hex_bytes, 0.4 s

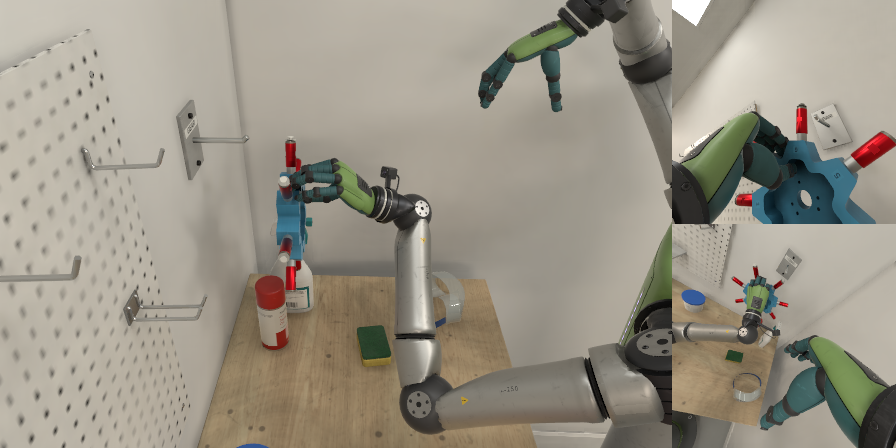R 315 310 841, 0 100 0, -98 0 22, 96, tips 15 -12 123, 21 106 124, 4 106 125, -13 107 122, -28 104 102. L -75 435 774, -98 19 -2, 18 95 25, 16, tips 14 -25 124, 21 -54 125, 5 -58 125, -12 -69 121, -28 -60 110. Camera 888, 0 55 83, 100 1 0

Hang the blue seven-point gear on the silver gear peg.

8008008008008008000008008008008008008008008008008008008008008008009196247C97F381980AFE2800800800800800800800800800800800800800800800
